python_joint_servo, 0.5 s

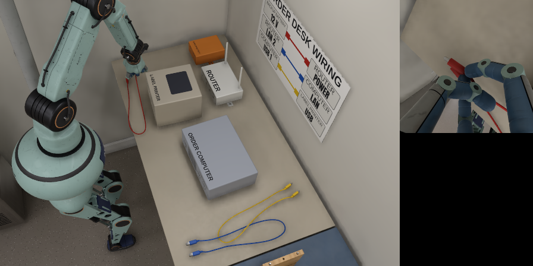R joints -38 36 122 79 14 41, 312 351 59, 1 38 -92, 17 -91 -37, 14, tips 0 28 101, 8 1 135, -8 1 135. Torso joints 303. Base. Camera 186 -856 1308, 19 52 -83, 94 -34 1
arm.servo_j([-0.659, 0.634, 2.126, 1.371, 0.243, 0.717])
arm.gripper.move(0.014)
arm.move_thumb(0.000, 0.028, 0.101)
arm.move_index(0.008, 0.001, 0.135)
arm.move_middle(-0.008, 0.001, 0.135)
torso.move(0.303)
base.move(0.000, 0.000, 0.000)

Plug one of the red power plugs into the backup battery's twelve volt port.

arm.servo_j([-0.635, 0.624, 2.073, 1.119, 0.296, 0.333])
arm.gripper.move(0.000)
arm.move_index(-0.002, 0.000, 0.128)
arm.move_middle(0.003, -0.001, 0.128)
